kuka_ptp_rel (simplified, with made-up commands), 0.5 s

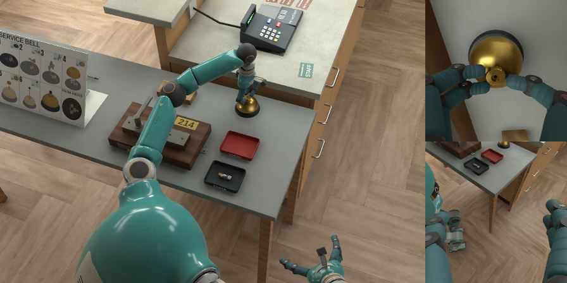R joints 5 92 80 105 -35 92 -124, 344 -323 271, 28 78 -56, 96 -26 11, 126, tips 0 -75 146, 12 74 147, -12 74 147. L joints 122 71 -70 57 -86 104 -140, 639 391 59, 1 0 -100, -90 -44 0, 22, tips 0 21 129, 12 -21 131, -12 -15 131. Torso joints 304. Base. Camera -147 -720 1520, 30 54 -79, 84 -54 -5

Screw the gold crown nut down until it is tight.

L: PTP_REL {A1 -0.31, A2 0.16, A3 0.49, A4 0.84, A5 -0.04, A6 0.15, A7 61.89}
L: GRIP(23.9)
L: SET_index({index_x 0.0, index_y 1.1, index_z 0.1})
L: SET_middle({middle_x 0.0, middle_y -4.5, middle_z 0.2})
